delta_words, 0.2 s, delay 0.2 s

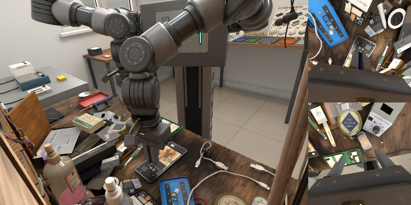R -120 333 636, 0 100 0, -69 0 73, 88. L -47 380 381, 0 100 -1, -83 1 55, 8. Base. Camera 425, -5 47 88, 99 11 0

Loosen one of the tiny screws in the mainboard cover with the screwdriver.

R right 0 L right 0 cw 54 close 8 B500500500
